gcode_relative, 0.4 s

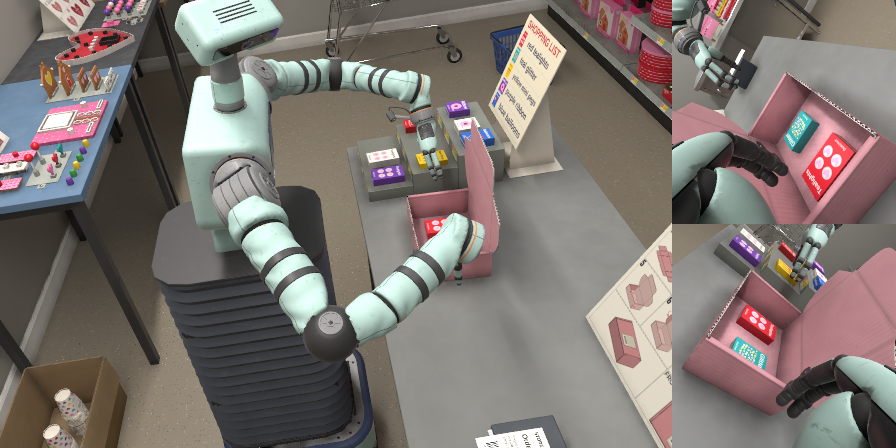R 450 -256 937, 2 3 -100, 39 92 4, 54, tips 12 6 105, 18 72 106, 3 72 106. L 476 114 939, 21 -1 -98, 3 100 0, 70, tips 13 2 104, 17 -80 105, 4 -80 105. Base. Camera 211 -1153 1832, 0 78 -63, 99 -10 -12

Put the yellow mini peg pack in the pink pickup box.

T1 G91 G1 X-0.1 Y0.3 Z0.1 A0.0 B0.0 C0.0 S54.0
T2 G91 G1 X2.5 Y84.2 Z5.7 A-0.2 B0.0 C1.0 S69.8
